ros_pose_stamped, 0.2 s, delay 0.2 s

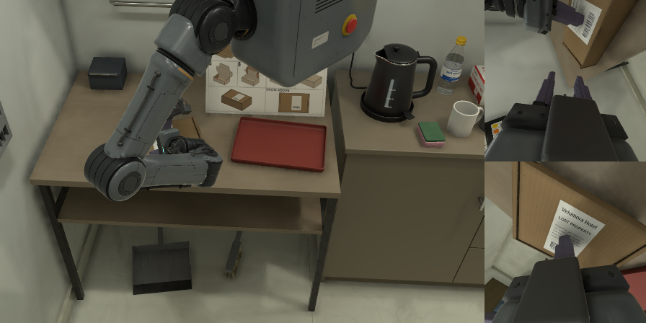R 408 122 86, -4 25 -97, 16 -95 -26, 0. L 303 227 179, 88 -4 -47, -45 21 -87, 40. Base. Camera -708 848 1202, 53 -51 -68, -68 -73 2
right_pose: {position: {x: 0.4078, y: 0.1223, z: 0.0857}, orientation: {x: -0.988, y: -0.084, z: 0.011, w: 0.130}}
right_gripper: {position: 0.0000}
left_pose: {position: {x: 0.3033, y: 0.2273, z: 0.1787}, orientation: {x: -0.530, y: 0.674, z: -0.335, w: 0.391}}
left_gripper: {position: 0.0395}
base: {forward: 0.0000, left: 0.0000, turn_left: 0.000}

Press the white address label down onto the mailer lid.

right_pose: {position: {x: 0.3780, y: 0.1367, z: 0.1000}, orientation: {x: -0.988, y: -0.084, z: 0.011, w: 0.131}}
left_pose: {position: {x: 0.3014, y: 0.2343, z: 0.1833}, orientation: {x: -0.530, y: 0.675, z: -0.335, w: 0.389}}
left_gripper: {position: 0.0913}
